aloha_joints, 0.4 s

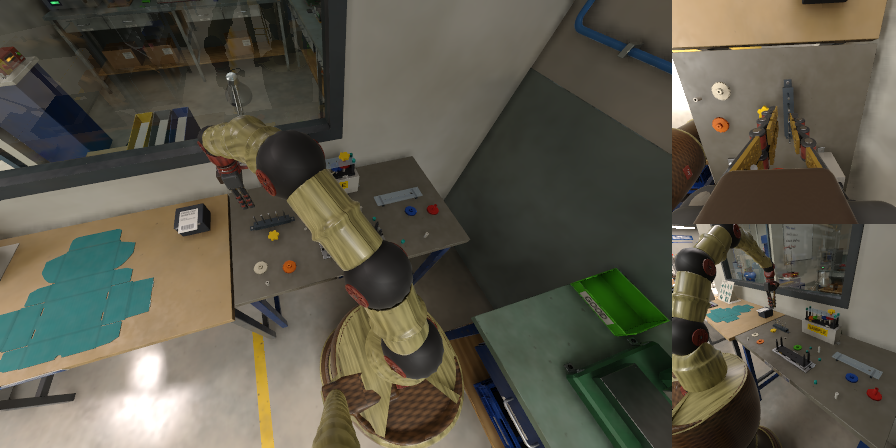R joints -28 35 15 67 0 63 -61, 667 334 201, -1 -1 -100, 100 -2 -1, 20. Torso joints 273. Base. Camera 46 175 891, 51 -17 -84, -31 -95 0
[-0.484, 0.616, 0.262, 1.173, -0.004, 1.092, -1.061, 0.15, 0.273, 0.000, 0.000, 0.000]

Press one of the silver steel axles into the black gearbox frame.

[-0.492, 0.706, 0.293, 1.135, -0.005, 1.002, -1.043, 0.15, 0.273, 0.000, 0.000, 0.000]
